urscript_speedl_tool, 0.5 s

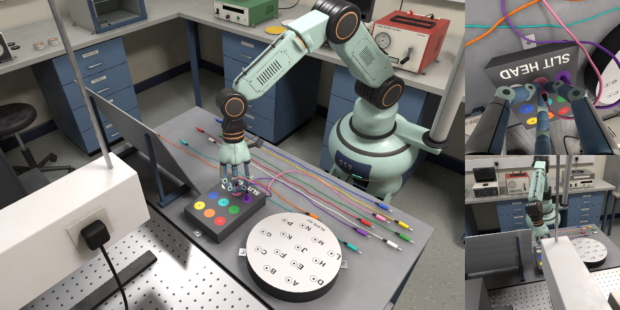R -17 702 716, 2 97 -26, 8 -26 -96, 5, tips 0 -11 145, 9 6 146, -9 6 146. Base. Camera 766, -3 63 78, 100 4 0

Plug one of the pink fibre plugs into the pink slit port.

speedl(in_tool([0.000, 0.000, 0.000, 0.00, 0.00, 0.00]), a=5)
rq_move(203)
set_thumb([0.000, -0.077, 0.028])
set_index([0.079, 0.048, 0.053])
set_middle([-0.076, 0.046, 0.051])
set_base([0.000, 0.000, 0.000])
